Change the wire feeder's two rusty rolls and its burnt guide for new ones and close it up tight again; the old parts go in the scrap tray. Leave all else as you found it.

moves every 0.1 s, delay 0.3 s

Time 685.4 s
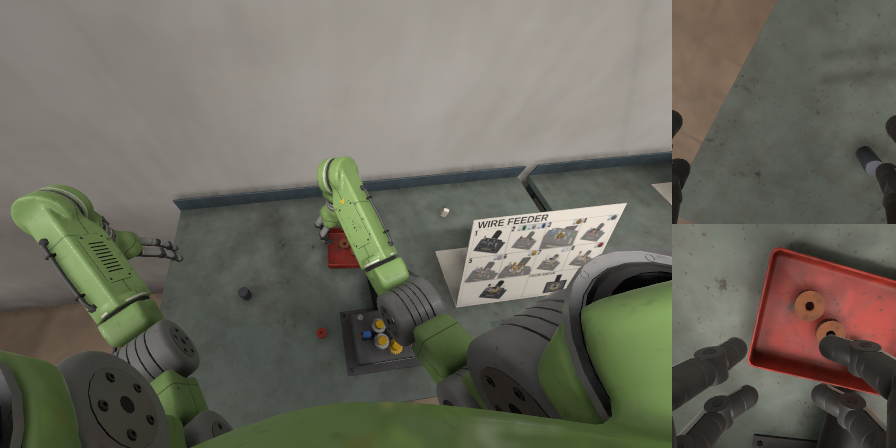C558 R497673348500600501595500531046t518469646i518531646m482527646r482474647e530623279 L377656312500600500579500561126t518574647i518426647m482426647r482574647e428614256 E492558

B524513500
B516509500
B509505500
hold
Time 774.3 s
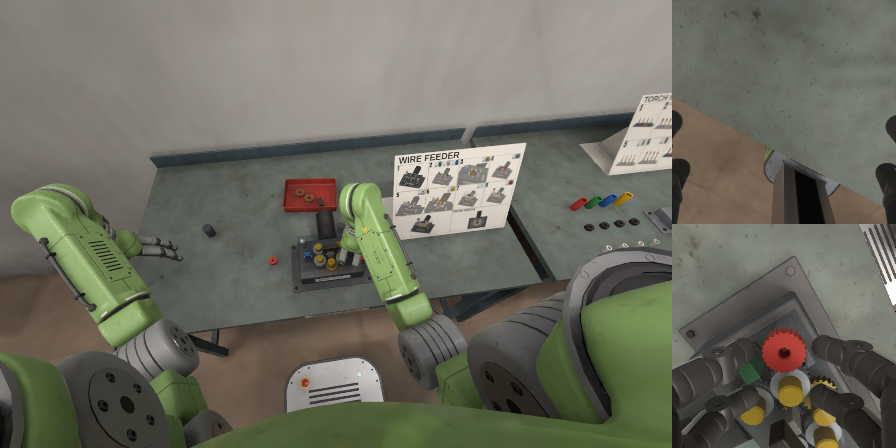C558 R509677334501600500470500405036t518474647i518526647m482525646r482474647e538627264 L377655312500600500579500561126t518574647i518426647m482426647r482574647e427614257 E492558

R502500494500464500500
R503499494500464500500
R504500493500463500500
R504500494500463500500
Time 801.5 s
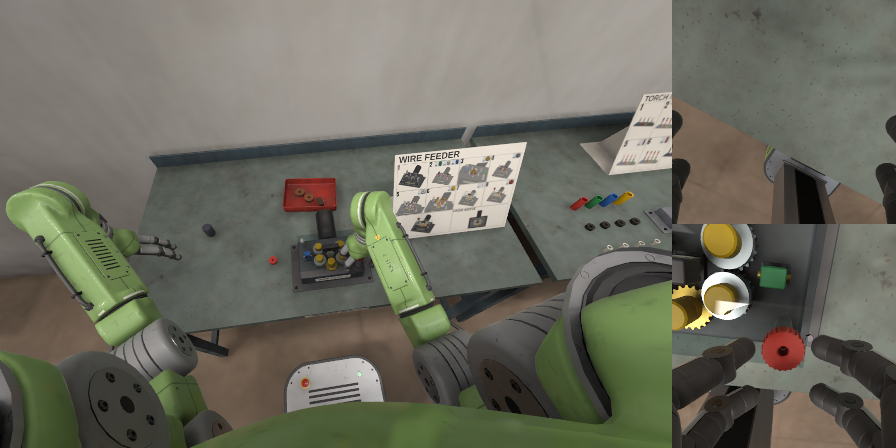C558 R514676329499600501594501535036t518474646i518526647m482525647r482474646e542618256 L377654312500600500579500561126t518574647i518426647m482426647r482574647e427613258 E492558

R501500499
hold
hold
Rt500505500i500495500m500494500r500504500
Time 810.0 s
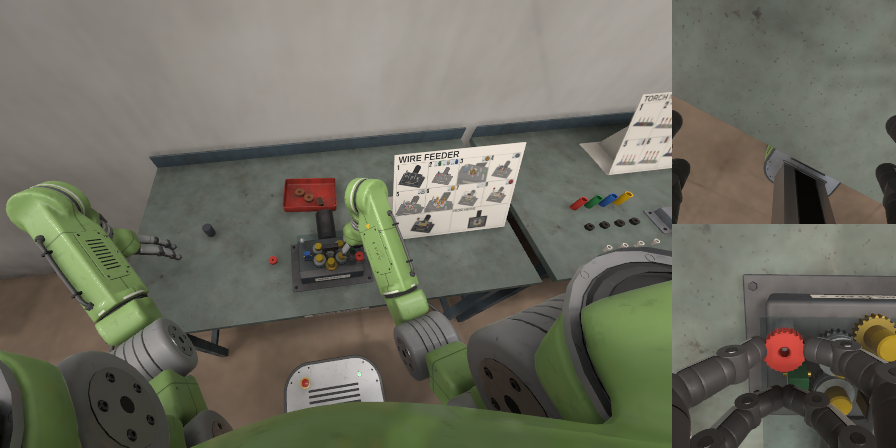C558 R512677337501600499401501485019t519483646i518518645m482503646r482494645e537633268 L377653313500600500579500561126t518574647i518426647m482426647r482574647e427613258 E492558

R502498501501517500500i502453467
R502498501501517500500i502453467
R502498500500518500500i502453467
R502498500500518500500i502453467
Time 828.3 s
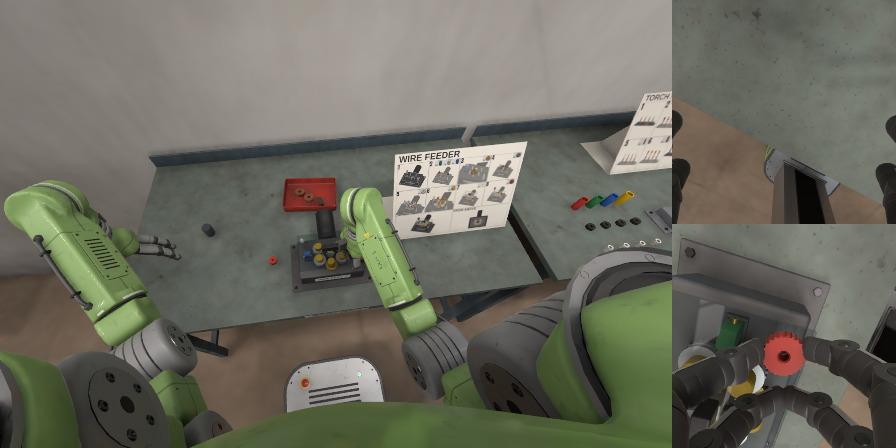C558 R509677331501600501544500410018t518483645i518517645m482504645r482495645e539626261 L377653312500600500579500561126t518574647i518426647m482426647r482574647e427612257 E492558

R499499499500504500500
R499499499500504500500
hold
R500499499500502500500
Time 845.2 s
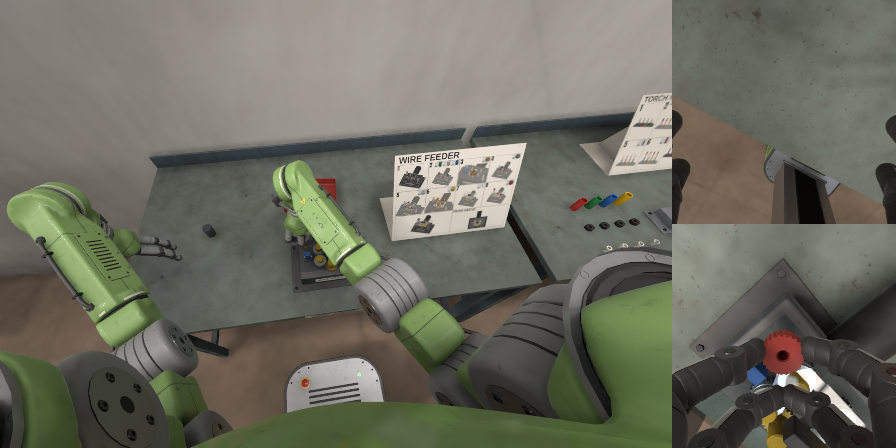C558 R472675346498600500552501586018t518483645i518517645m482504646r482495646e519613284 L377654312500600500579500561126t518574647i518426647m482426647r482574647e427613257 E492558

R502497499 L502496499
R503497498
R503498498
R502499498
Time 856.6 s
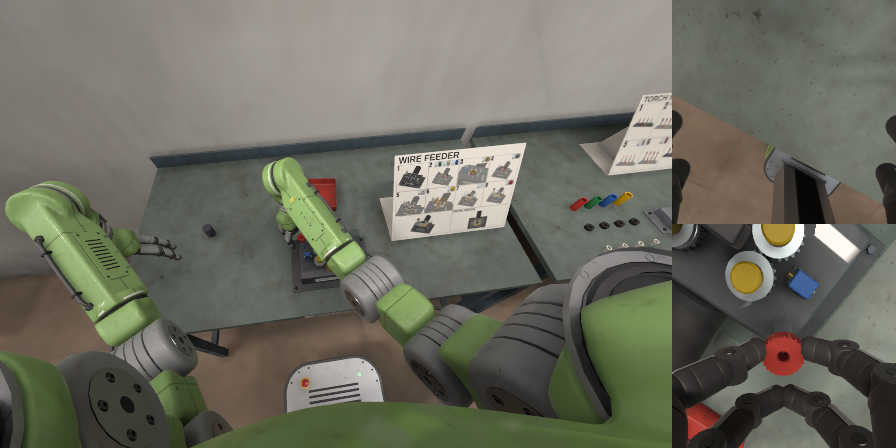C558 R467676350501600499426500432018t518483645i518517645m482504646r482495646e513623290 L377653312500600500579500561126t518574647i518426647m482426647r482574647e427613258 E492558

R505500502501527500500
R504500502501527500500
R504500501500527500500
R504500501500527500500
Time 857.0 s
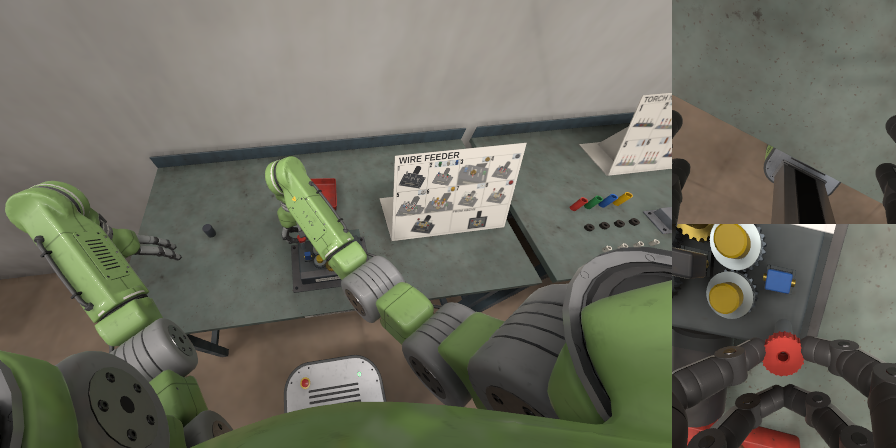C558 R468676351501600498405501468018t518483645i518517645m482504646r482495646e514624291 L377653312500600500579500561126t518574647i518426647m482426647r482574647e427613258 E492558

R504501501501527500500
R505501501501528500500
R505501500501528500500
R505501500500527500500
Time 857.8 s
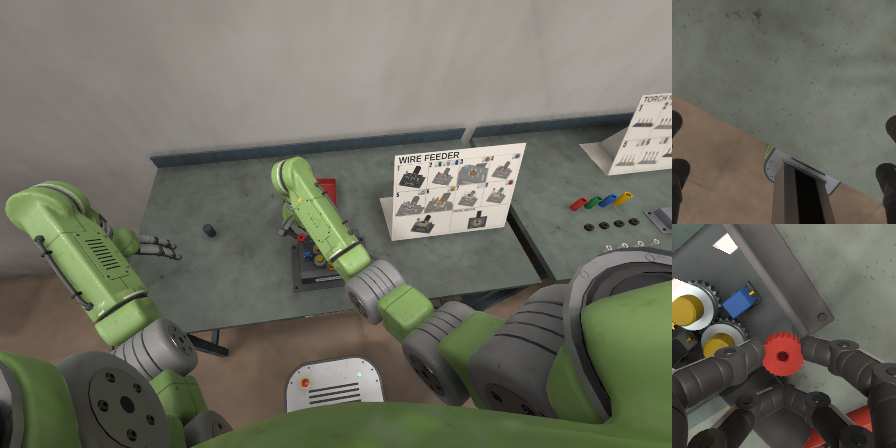C558 R471676351500600498412501547018t518483645i518517645m482504646r482495646e516627290 L377653313500600500579500561126t518574647i518426647m482426647r482574647e427613258 E492558

R504501498500527500500
R504501498500528499500
R504501497500528499500
R503501497501526500500
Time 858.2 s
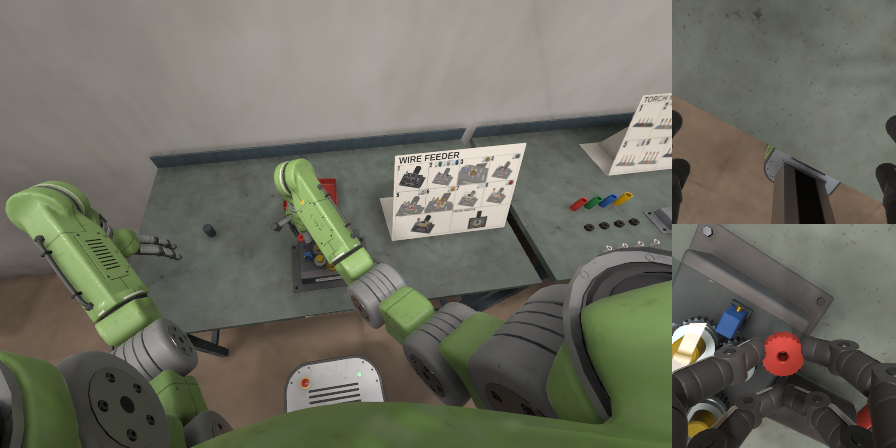C558 R472676349499600498439500579018t518483645i518517645m482504646r482495646e517629289 L377653312500600500579500561126t518574647i518426647m482426647r482574647e427613258 E492558

R503501498501522500500
R502502498500516500500
R502501499500508499500
R502501500
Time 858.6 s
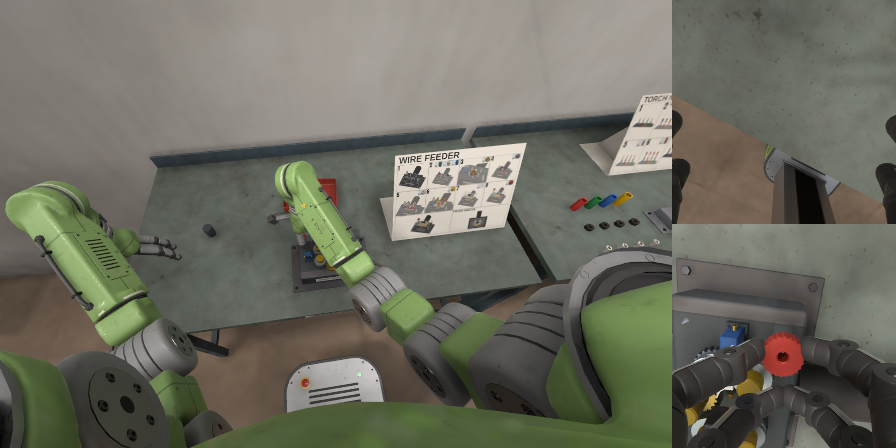C558 R473677348498600499474500597018t518483645i518517645m482504646r482495646e518630288 L377653312500600500579500561126t518574647i518426647m482426647r482574647e427613258 E492558

R502502501500500500500
hold
hold
hold
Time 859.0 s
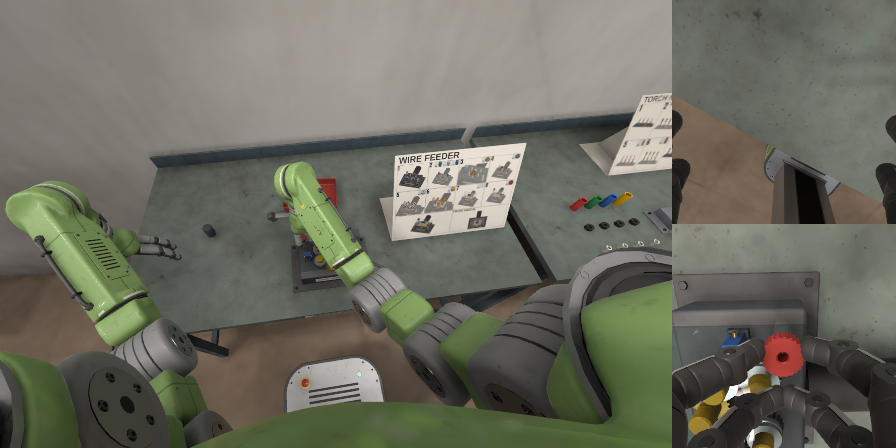C558 R472677348499600499485500599018t518483645i518517645m482504646r482495646e518631287 L377653312500600500579500561126t518574647i518426647m482426647r482574647e427613258 E492558

R502501500
R501500500
R501499500
hold
R502499501
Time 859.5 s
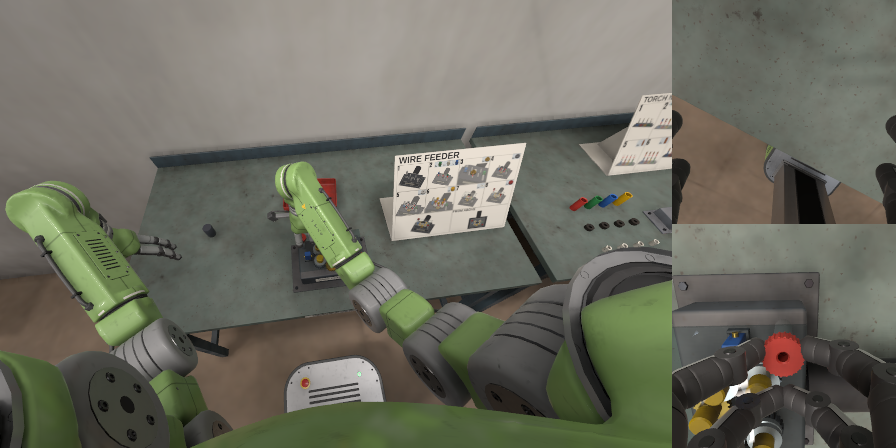C558 R473677348498600499485500599018t518483645i518517645m482504646r482495646e518631287 L377653312500600500579500561126t518574647i518426647m482426647r482574647e427613258 E492558

hold
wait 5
R501498501
R501497501
hold
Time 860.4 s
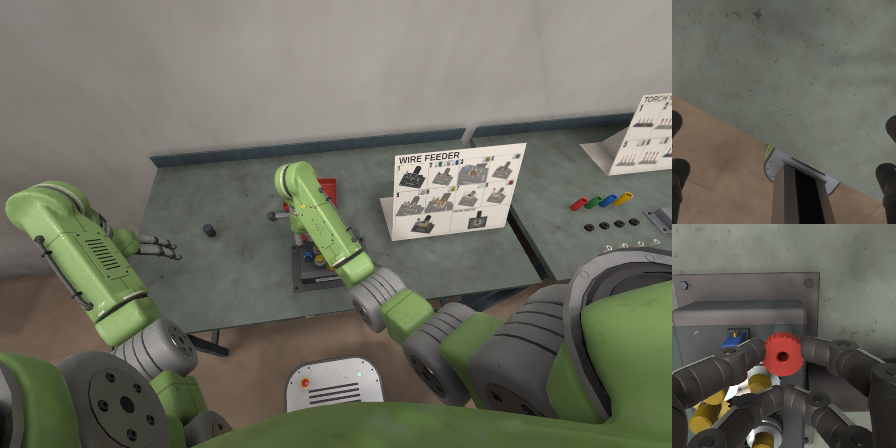C558 R473676348499600499485501599018t518483645i518516645m482504646r482495646e518631287 L377653312500600500579500561126t518574647i518426647m482426647r482574647e428613258 E492558

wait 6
Rt500517493i500473487m500473483r500527484
Rt500501500i500499500m500499500r500501500
Rt500499500i500501500m500501500r500499500
Rt500500499i500502500m500501500r500499500
Rt500500499i500502500m500501499r500499499
Rt500499499i500502500m500501499r500498499
Rt500492500i500508500m500511499r500488499
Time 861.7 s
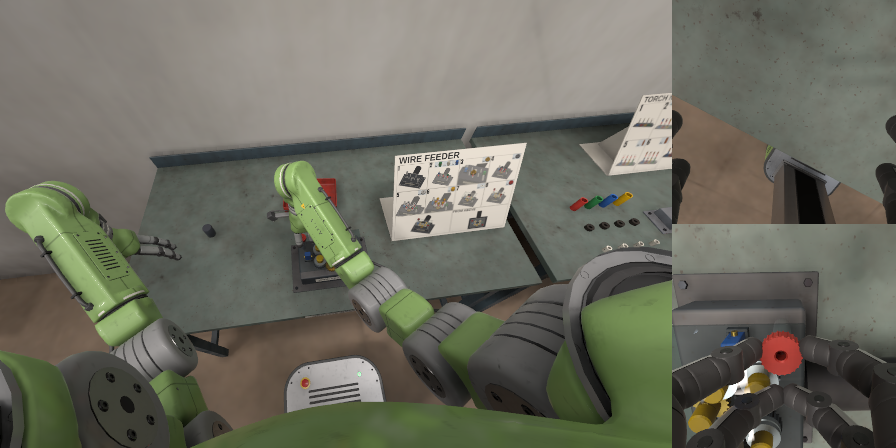C558 R473676348499600499485501599022t518480646i518518646m482506647r482493647e518631287 L377653312500600500579500561126t518574647i518426647m482426647r482574647e427613257 E492558

Rt500489501m500517500r500483500
Rt500492502i500504501m500517501
Rt500498501i500501501
R502499498t500503500m500505500
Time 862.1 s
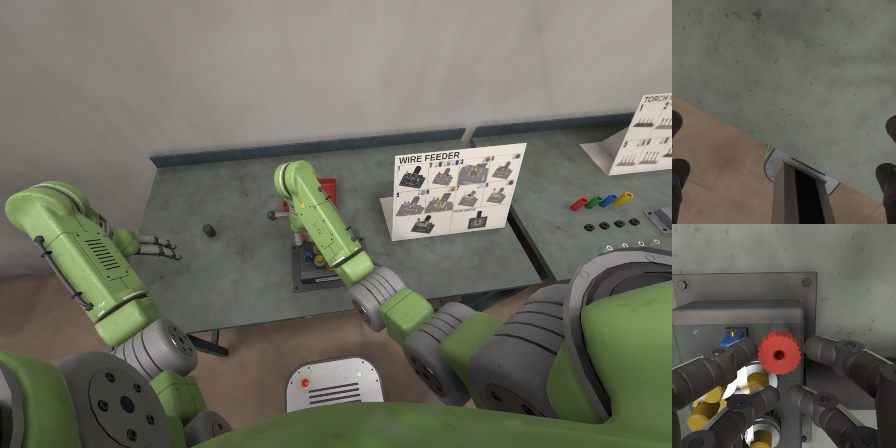C558 R473676348499600499484500599033t518474645i518523646m482512646r482486646e518631287 L377653312500600500579500561126t518574647i518426647m482426647r482574647e428612257 E492558

Rt500504500
R503498499t500505500
R503499499t500503500
R503500500500496500500
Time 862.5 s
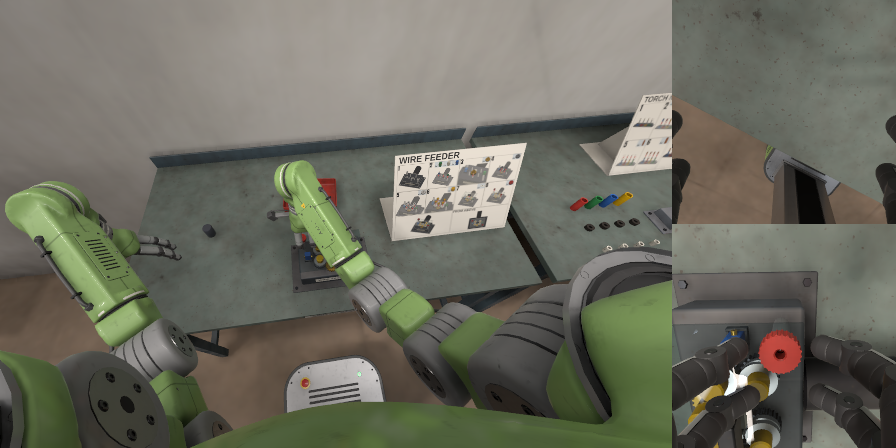C558 R473676348499600499485500599039t518470646i518525647m482525647r482475646e518631287 L377653312500600500579500561126t518574647i518426647m482426647r482574647e427612257 E492558

R502500501500489500500
R501499503500479500500
R500500504500470500500
R499500504500465500500
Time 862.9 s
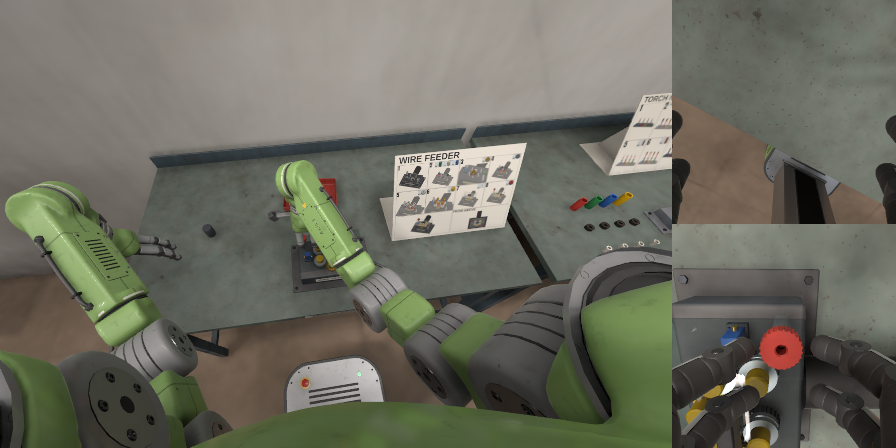C558 R473676348499600499480501598036t518474647i518525647m482526647r482475646e518631287 L377653312500600500579500561126t518574647i518426647m482426647r482574647e427612257 E492558

R497499503500463500500
R497499502500463500500
R497499502500463500500e497491504
R496498503500463500500
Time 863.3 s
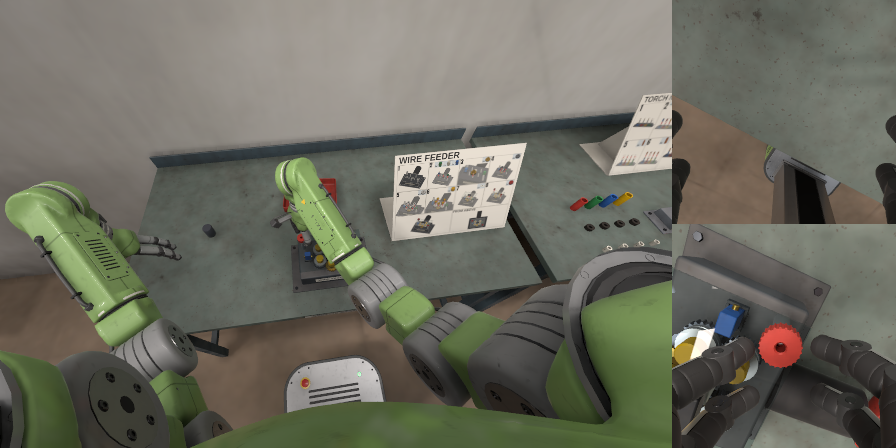C558 R473676350499600499439501579036t518474647i518525647m482526647r482475646e517629289 L377653312500600500579500561126t518574647i518426647m482426647r482574647e427613257 E492558

R496499501500463500500
R496499500500463501500
R496499499500463501500
R496499499500463500500
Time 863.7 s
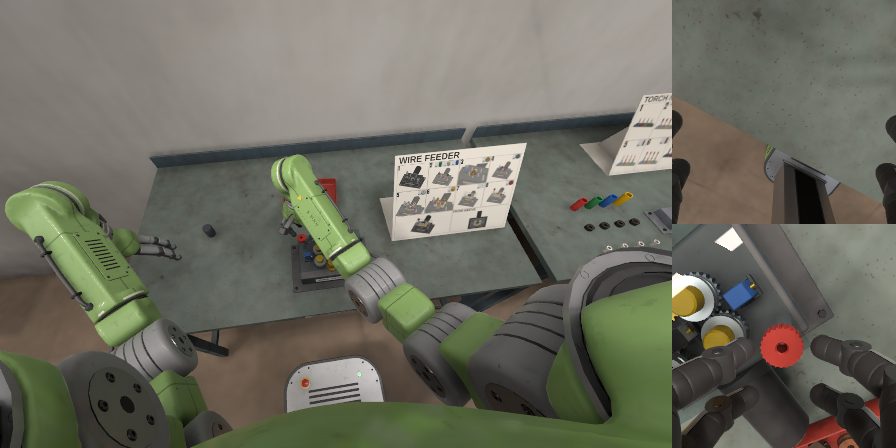C558 R471676351501600498406501534036t518474647i518525647m482526647r482475646e516626290 L377653312500600500579500561126t518574647i518426647m482426647r482574647e427612257 E492558

R496499498501464500500
R496499498501463500500
R496499497500463500500
R496499496500463500500
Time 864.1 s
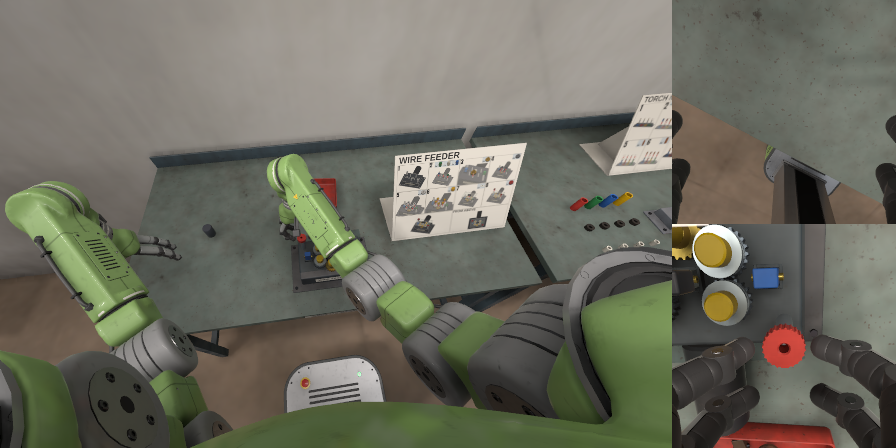C558 R469676351501600498402501479036t518474647i518525647m482526647r482475646e514624291 L377653312500600500579500561126t518574647i518426647m482426647r482574647e428612257 E492558

R497500495500463501500
R498501494500463500500
R499500494500464500500
R499499494500463500500
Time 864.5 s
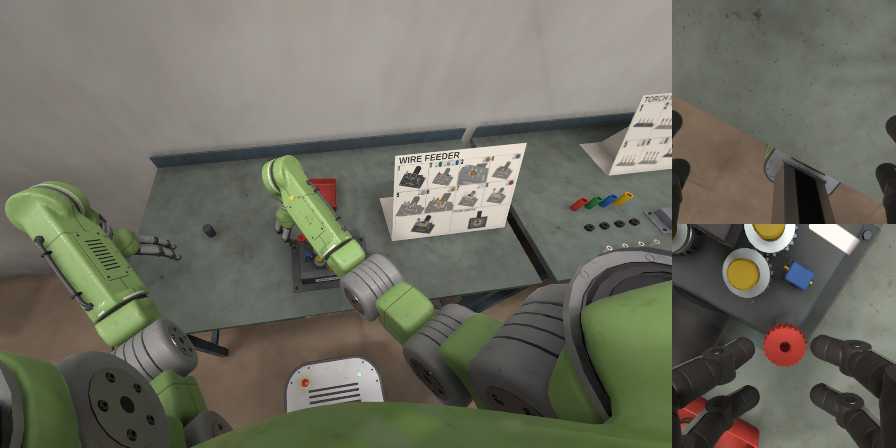C558 R467676351502600500428501430036t518474647i518525647m482526647r482475646e513622290 L377653312500600500579500561126t518574647i518426647m482426647r482574647e428612257 E492558

R499499494500463500500
R500499493500463500500
R501500493500463500500
R502499494500464500500
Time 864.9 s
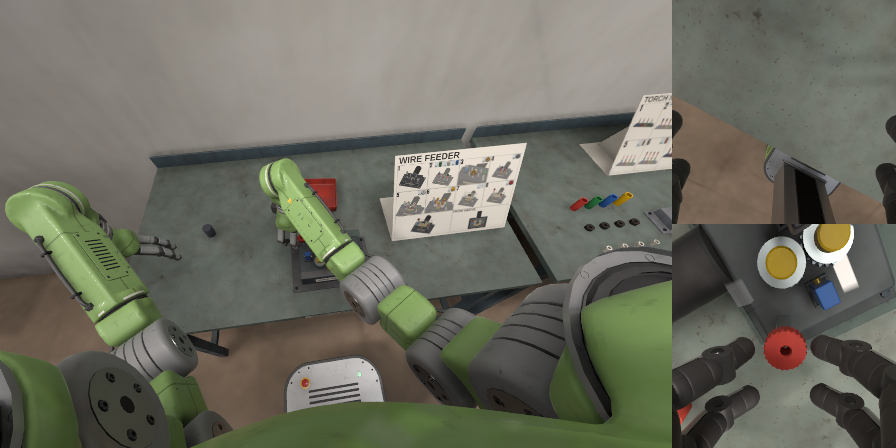C558 R465676349501600500476501403036t518474647i518525647m482526647r482475646e513621289 L377653312500600500579500561126t518574647i518426647m482426647r482574647e428612257 E492558

R503498494500464500500
R503499494500463500500
R504500493500463500500
R505500494500463500500e504494495
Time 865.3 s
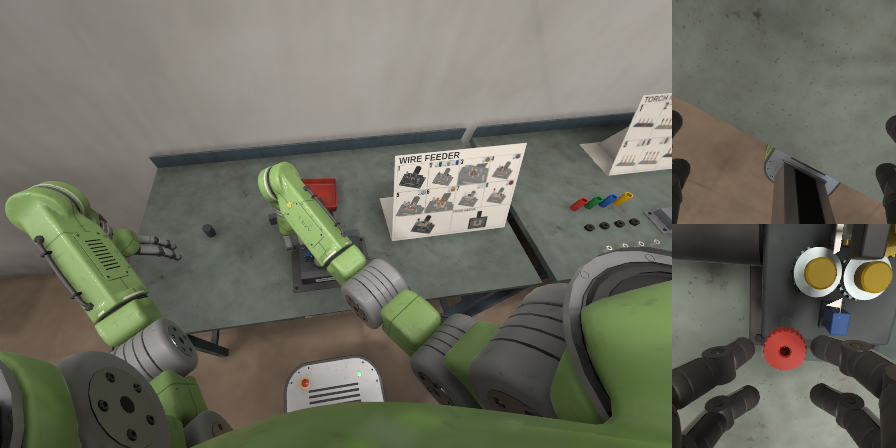C558 R465676346501600501530501405036t518474647i518525647m482526647r482475646e514621287 L377653312500600500579500561126t518574647i518426647m482426647r482574647e428612257 E492558

R505499495500463500500
R506499496500463500500
R506499497500463500500
R507499498499463500500
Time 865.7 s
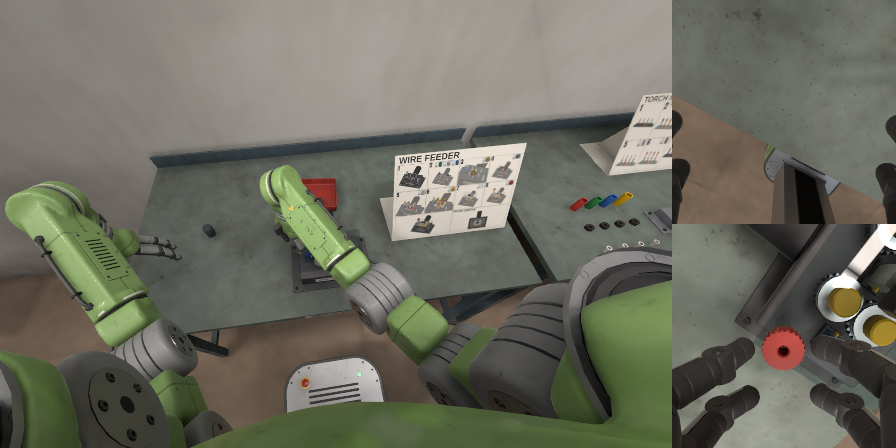C558 R467676344501600502576500436036t518474647i518525647m482526647r482475646e516619285 L377653312500600500579500561126t518574647i518426647m482426647r482574647e428612257 E492558

R507499499499463500500
R507499499500463500500
R507499500500463500500
R507499500500463500500
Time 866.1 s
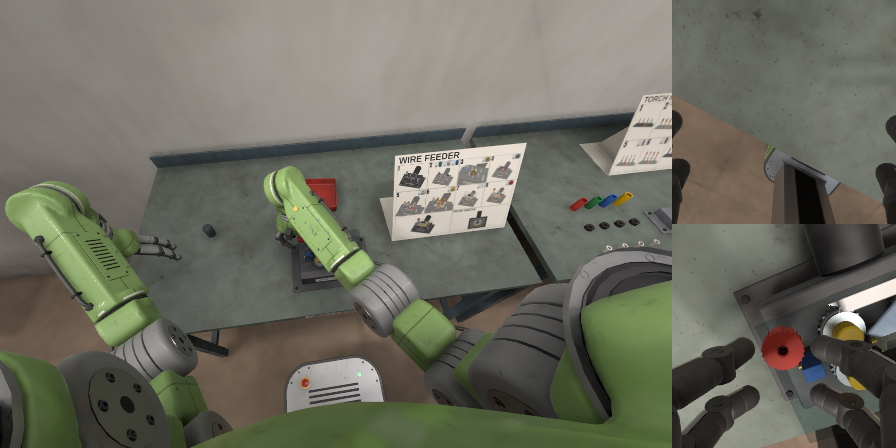C558 R469676343500600501599500486036t518474647i518525647m482526647r482475646e517618283 L377653312500600500579500561126t518574647i518426647m482426647r482574647e427612257 E492558

R507500500500463501500
R506501501500464501500
R506500503500464500500
R505500503500467500500
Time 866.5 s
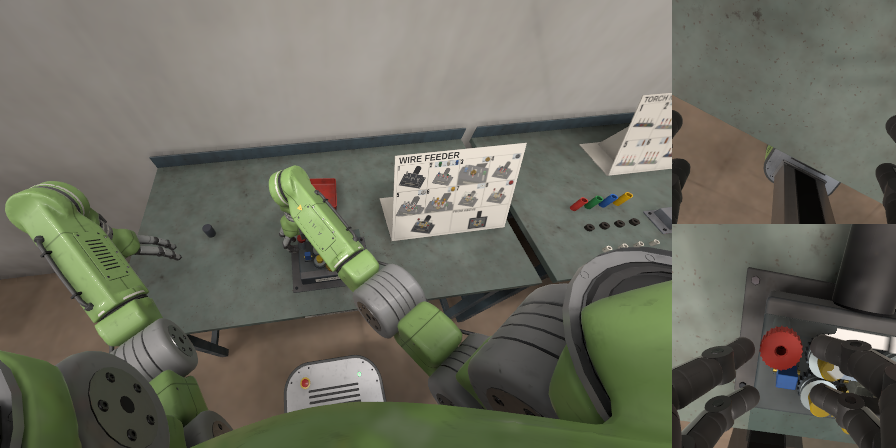C558 R471676343499600501591500541036t518474647i518525647m482526647r482475646e519616283 L377653312500600500579500561126t518574647i518426647m482426647r482574647e427612257 E492558

R504499503500474500500
R503500501500484500500
hold
hold
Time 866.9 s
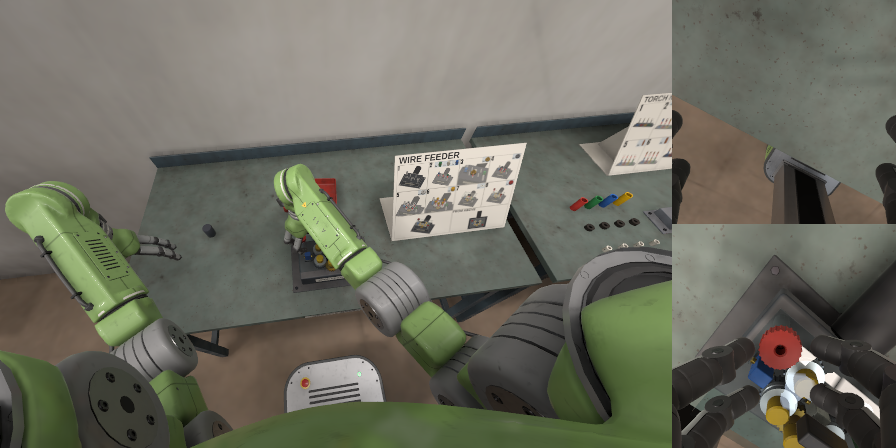C558 R473676345499600500560501580036t518474647i518525647m482526647r482475646e520614283 L377653312500600500579500561126t518574647i518426647m482426647r482574647e427612257 E492558

R501499499500500500500
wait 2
Rt500505500i500495500m500495500r500504501
R501499498
Rt500505500i500494500m500495500r500504500
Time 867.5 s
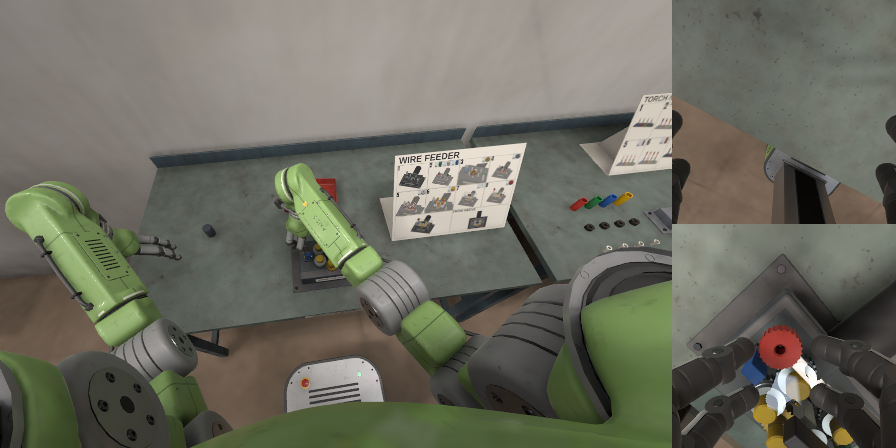C558 R473676345499600500552501586036t518474647i518525647m482526647r482475646e520614283 L377653312500600500579500561126t518574647i518426647m482426647r482574647e427612257 E492558

Rt500505500i500494500m500495500r500506500
Rt500505500i500494500m500495500r500506500
Rt500499500i500499500m500495500r500505500
Rm500495500r500506500
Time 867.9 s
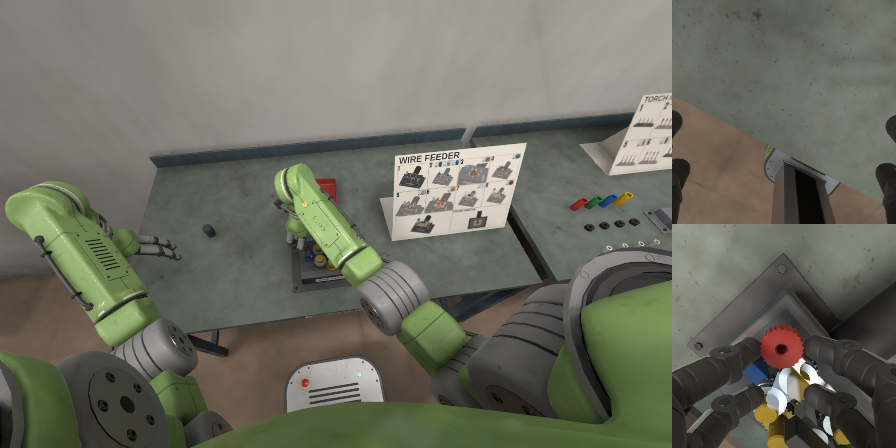C558 R473676345499600500552501585025t518479647i518520647m482521647r482478647e520614283 L377653312500600500579500561126t518574647i518426647m482426647r482574647e427612257 E492558

Rm500495500r500506500
Rm500495500r500505500
Rt500501500m500495500r500506500
Rm500495500r500506500
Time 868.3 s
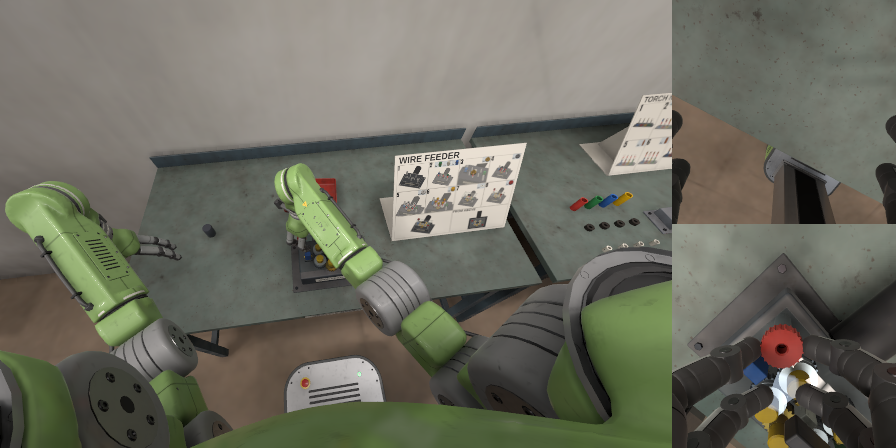C558 R473676345499600500552501585025t518478647i518519647m482515647r482485647e520614283 L377653312500600500579500561126t518574647i518426647m482426647r482574647e427613257 E492558

Rm500495500r500506500
Rm500495500r500505500
Rt500509497i500487496m500490495r500510495
Rt500523490i500468484m500472482r500528481
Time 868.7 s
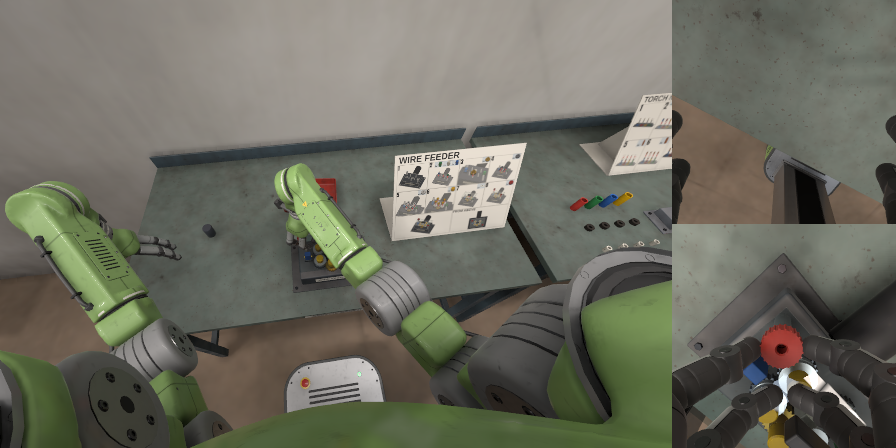C558 R473676345499600500552501585025t518479647i518519647m482509647r482492647e520614283 L377653312500600500579500561126t518574647i518426647m482426647r482574647e427612257 E492558

Rt500534481i500454469m500459466r500542465
Rt500536479i500452464m500457462r500543461
Ri500452465m500457463r500543462
hold
hold
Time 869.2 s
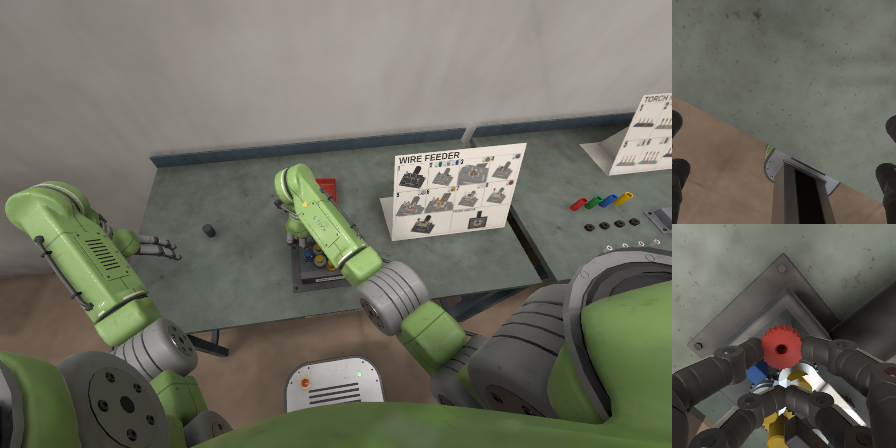C558 R473676345499600500552501585019t518482646i518517646m482505645r482496645e520614283 L377653312500600500579500561126t518574647i518426647m482426647r482574647e427613257 E492558

hold
hold
R501497499
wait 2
R501497498501507500500
R500497497501516500500
R498497496500526501500
R497497496500534501500
R497497496501537500500
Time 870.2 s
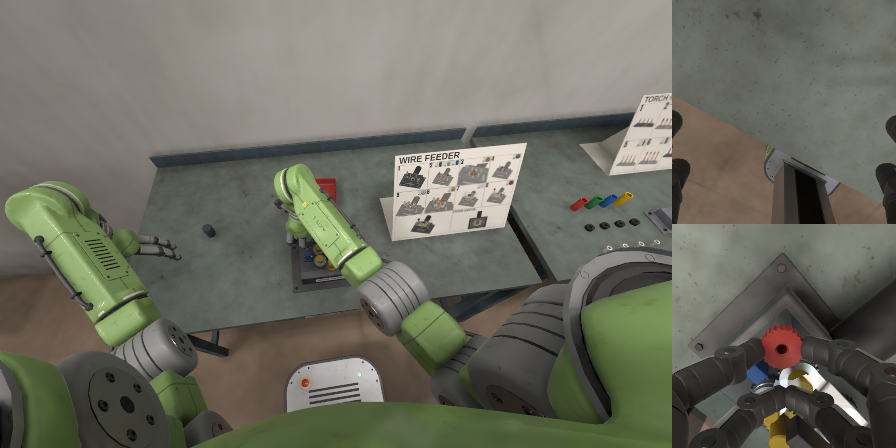C558 R473676344499600500555500583019t518482646i518517646m482505645r482496645e520614282 L377653312500600500579500561126t518574647i518426647m482426647r482574647e428612257 E492558

R496497497501537500500
R495497498501537501500
R495497498501537501500
R495497499500537500500
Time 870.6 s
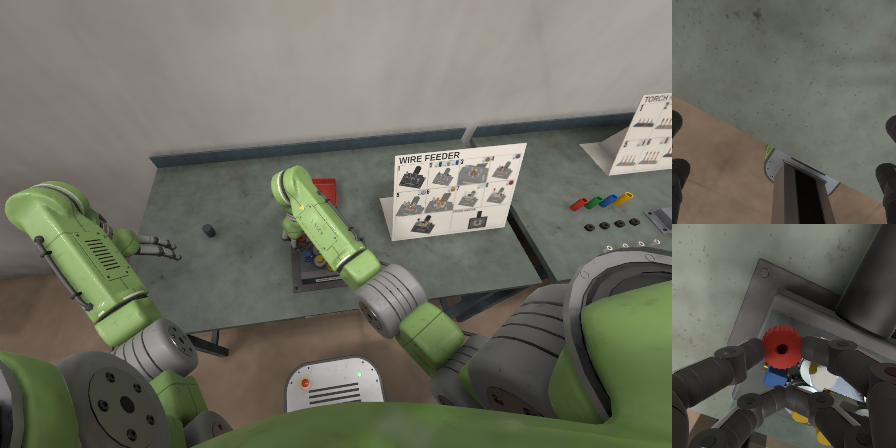C558 R471676343499600500587500550019t518482646i518517646m482505645r482496645e519616282 L377653312500600500579500561126t518574647i518426647m482426647r482574647e427612257 E492558

R495497500500537500500
R495497501501537500500
R495497501501537500500
R495497502501537500500
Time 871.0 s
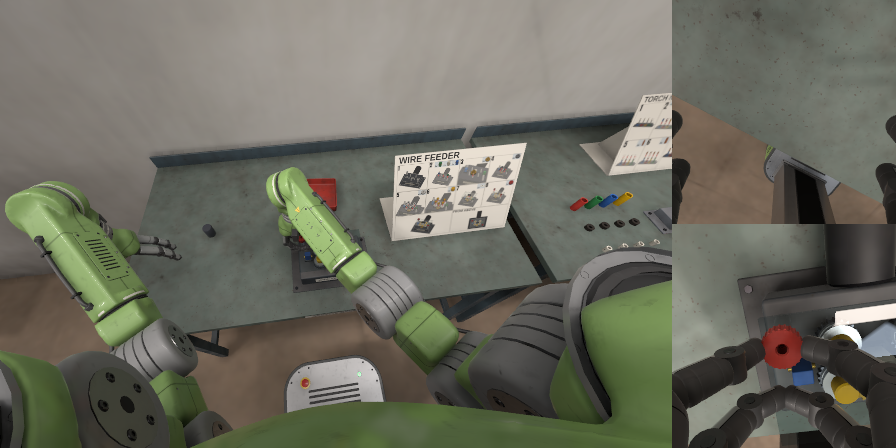C558 R469676343500600501600500496019t518482646i518517646m482505645r482496645e518618283 L377653312500600500579500561126t518574647i518426647m482426647r482574647e427612257 E492558

R496498503501537500500
R497497504501537501500
R497497504501537500500
R498498505500537500500
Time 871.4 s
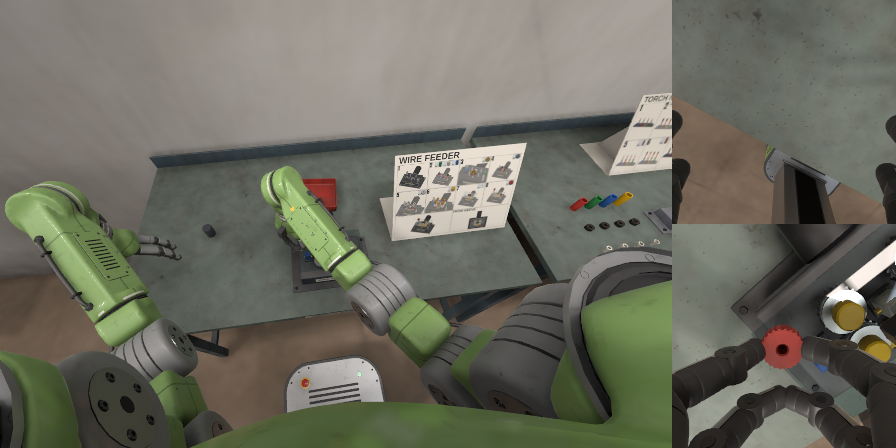C558 R467676343501600501583500444019t518482646i518517646m482505645r482496645e516619284 L377653312500600500579500561126t518574647i518426647m482426647r482574647e428612257 E492558

R499498506500537500500
R500497506501537500500
R500497506501537500500
R501497506500537500500
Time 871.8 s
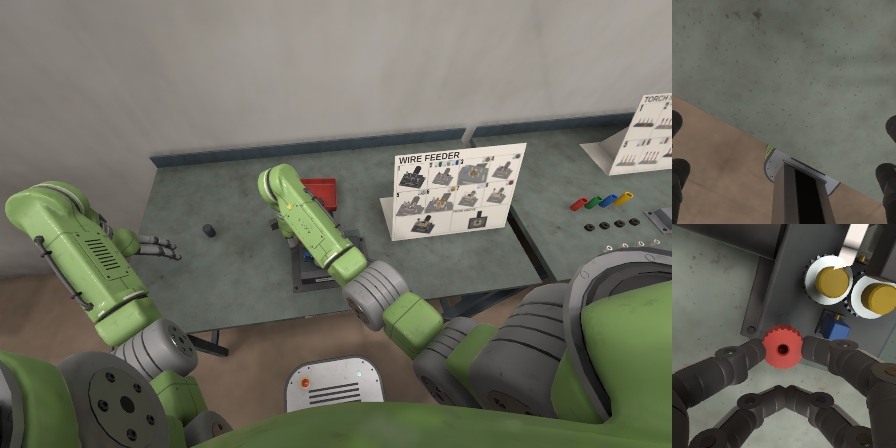C558 R465676345501600500540500408019t518482646i518517646m482505645r482496645e514621286 L377653312500600500579500561126t518574647i518426647m482426647r482574647e428613257 E492558

R503497505500536500500
R504497505501537500500
R504497505501537500500
R505498504500537500500
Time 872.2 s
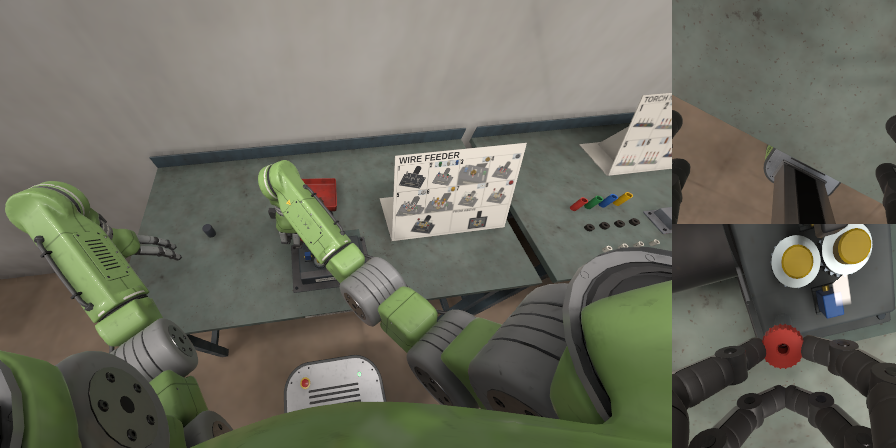C558 R465676348501600500485500401019t518482646i518517646m482505645r482496645e513621289 L377653312500600500579500561126t518574647i518426647m482426647r482574647e428613257 E492558

R505498503500537500500
R506497503500537499500
R507497502500537499500
R507497501500537500500
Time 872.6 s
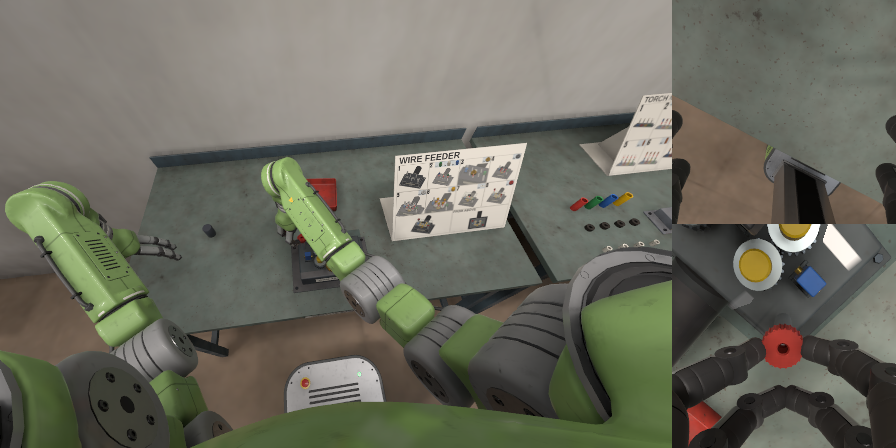C558 R466676350501600500435500424019t518482646i518517646m482505645r482496645e514623290 L377653312500600500579500561126t518574647i518426647m482426647r482574647e428612257 E492558

R507497500500537500500
R507498499500537500500
R507498498500537500500
R507498497499537500500
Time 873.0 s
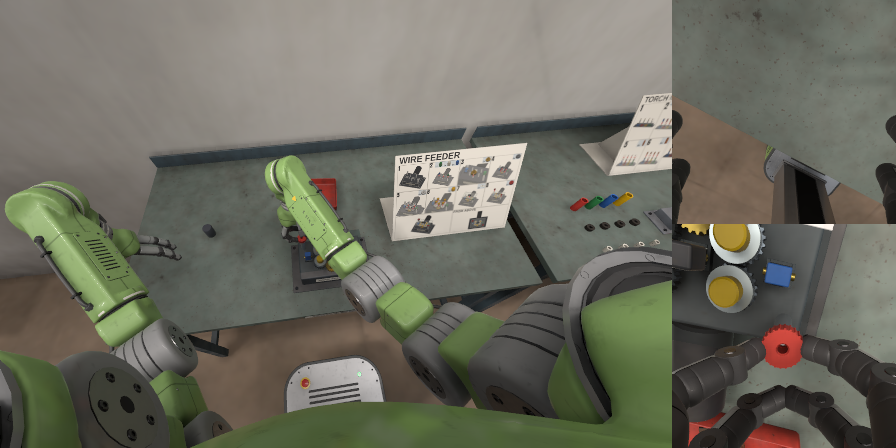C558 R468676351501600499405501470019t518482646i518517646m482505645r482496645e515624290 L377654312500600500579500561126t518574647i518426647m482426647r482574647e428612257 E492558

R507497496499537500500
R507497495500537500500
R506497495500536500500
R505497495499536500500
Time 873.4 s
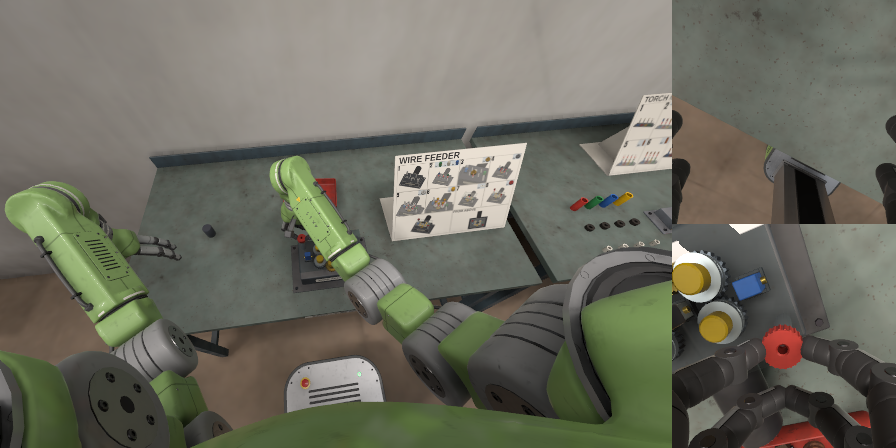C558 R470676351500600499403500525019t518482646i518517646m482505645r482496645e516626289 L377653312500600500579500561126t518574647i518426647m482426647r482574647e428612257 E492558

R505497494499537500500
R504497494500537500500
R503497495500536501500
R502497495500529501500
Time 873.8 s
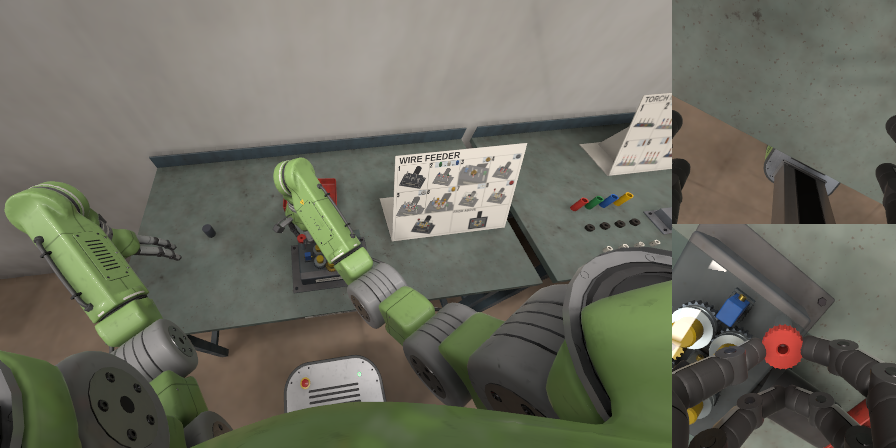C558 R473676349500600499431501572019t518482646i518517646m482505645r482496645e517629288 L377654312500600500579500561126t518574647i518426647m482426647r482574647e428612257 E492558

R501497496500521500500
R501498498500511500500t501534480i499451464
hold
hold
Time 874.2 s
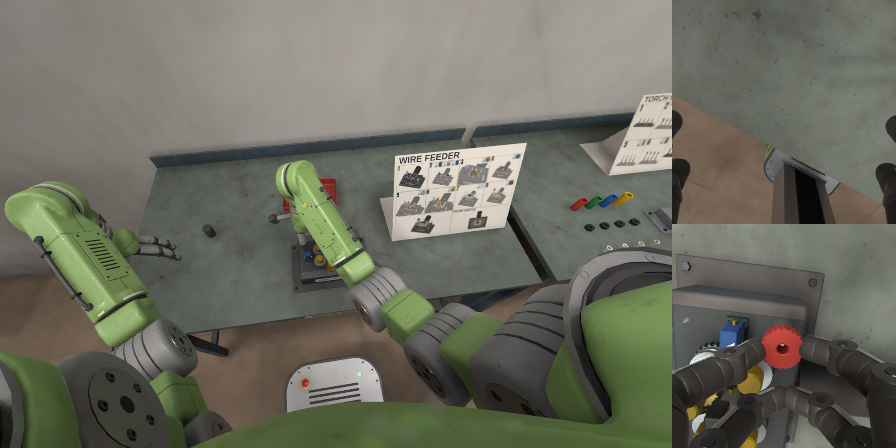C558 R473676348499600499475500597019t518482646i518517646m482505645r482496645e518631287 L377653312500600500579500561126t518574647i518426647m482426647r482574647e427612257 E492558

hold
R500497499t500519492i499472486m500475485r500525484
Rt499500500i500499500m500499500r500501500
Rt500499500i500501500m500501500r500499500
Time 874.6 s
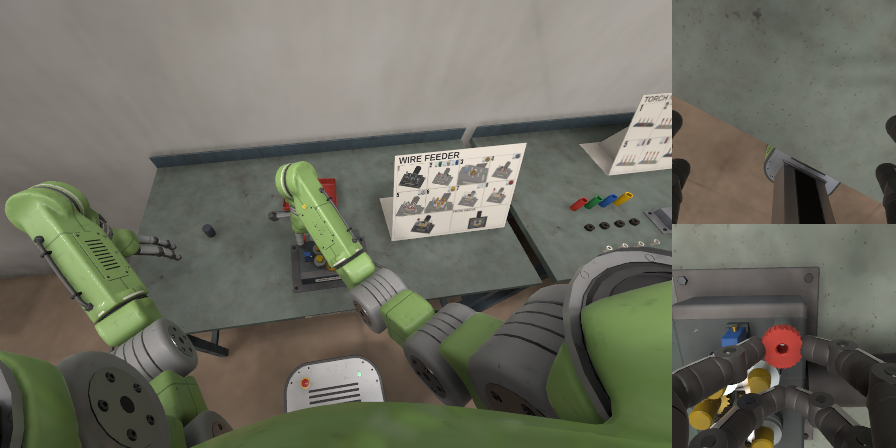C558 R474676348499600499485501599019t519482646i518517646m482505645r482496645e518631287 L377653312500600500579500561126t518574647i518426647m482426647r482574647e427612257 E492558

Rt500499500i500501500m500501500r500499500
R501499499t500499499i500501499m500501499r500499499
Rt500498499i500502499m500502499r500499499
Rt500491500i500508500m500513500r500488500
Rm500516501r500482501
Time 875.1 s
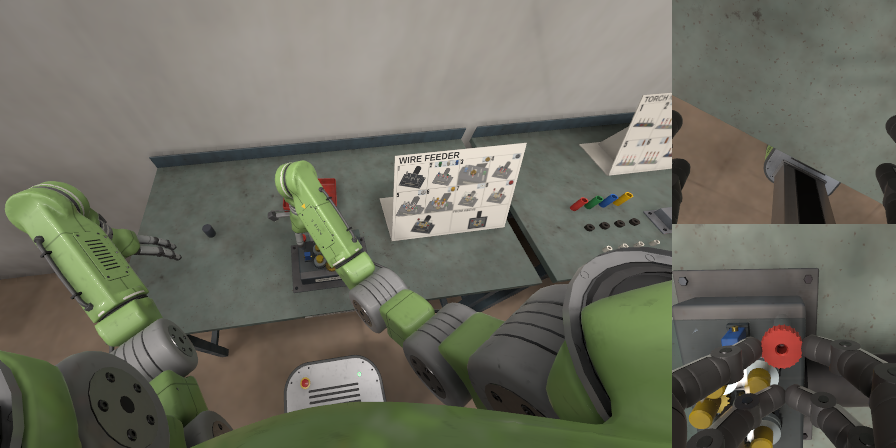C558 R473675348499600499484500599024t518479646i518519647m482507646r482493646e518631287 L377653312500600500579500561126t518574647i518426647m482426647r482574647e427613257 E492558

Rt500495501i500504500m500514501
Rt500501501m500508501
Rt500503500r500496500
Rt500503500
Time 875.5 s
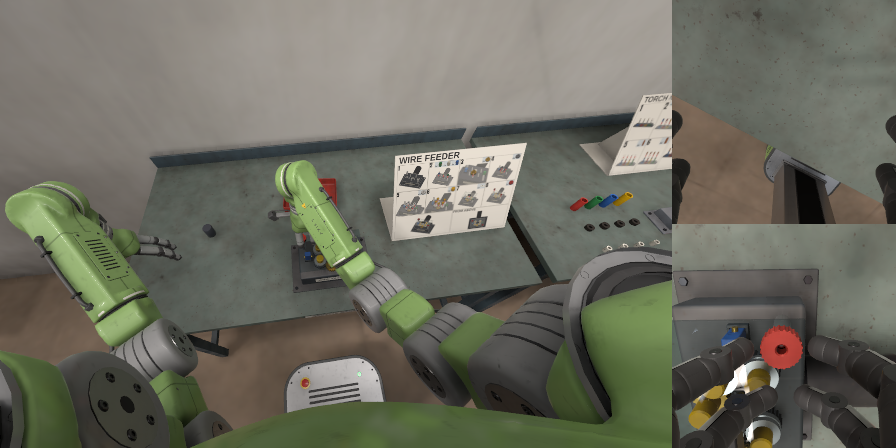C558 R473676348499600499484500599037t518472646i518525647m482517646r482484646e518631287 L377654312500600500579500561126t518574647i518426647m482426647r482574647e428613257 E492558

R501499499500496500500m500501500
R501499500500489500500
R501499502500479500500
R500499504500470500500e498492504
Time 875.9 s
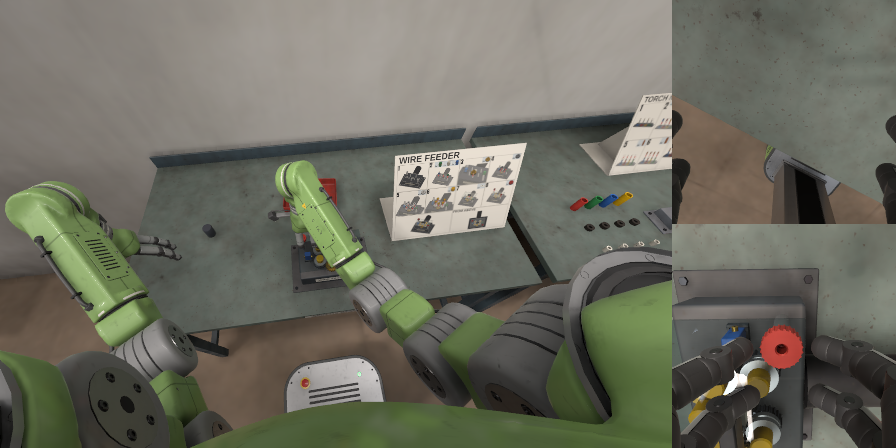C558 R473676348499600499484501599037t518473647i518526646m482525647r482475646e518631287 L377653312500600500579500561126t518574647i518426647m482426647r482574647e427613257 E492558

R498499504500465500500
R497499503500464500500
R497499503500463501500
R498499503500463501500
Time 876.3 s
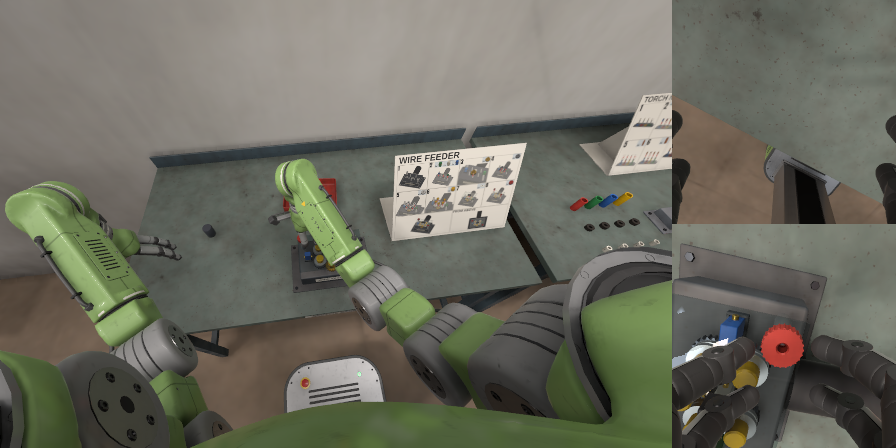C558 R473676349499600499456501590036t518474647i518526646m482525646r482474646e518629288 L377653312500600500579500561126t518574647i518426647m482426647r482574647e427613257 E492558

R497499502500463500500
R496499502500463500500
R496499501500463500500
R496498500500463500500
